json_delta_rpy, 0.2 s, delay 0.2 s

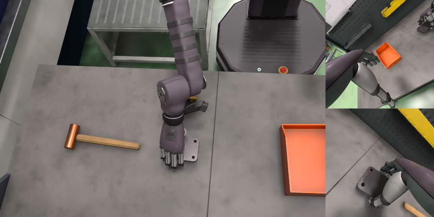R 802 -350 38, 0 0 -100, 100 -1 0, 74, tips 15 -1 140, 21 88 141, 4 89 141, -12 89 136, -27 86 121. L 525 71 274, 0 0 -100, -100 0 0, 114, tips 15 24 137, 21 -109 141, 4 -109 140, -13 -110 136, -28 -111 118. Camera 1043 -202 1068, -34 -21 -92, -13 98 -17

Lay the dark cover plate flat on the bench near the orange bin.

{"right": {"position": {"x": -30.1, "y": 34.4, "z": 0.1}, "grip": 0.52}, "left": {"position": {"x": 0.0, "y": -0.4, "z": 0.0}}}
